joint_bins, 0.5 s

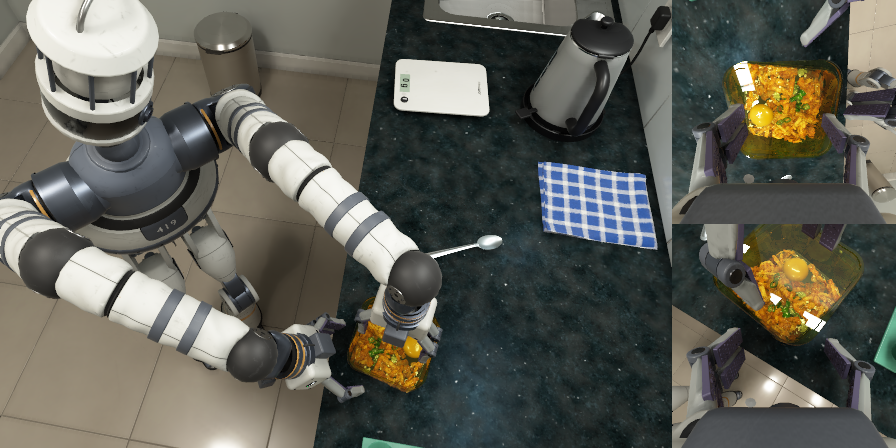R joints 144 -13 29 61 16 -44 -60, 514 130 936, 15 57 -81, 97 -26 0, 100. L joints 143 -9 -21 45 23 -85 -64, 541 211 972, 0 0 -100, -83 -56 0, 95. Torso joints 411. Camera 693 -20 1766, -42 30 -86, 58 81 0

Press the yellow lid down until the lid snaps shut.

128 128 128 128 128 128 128 213 128 128 128 128 128 128 128 200 128
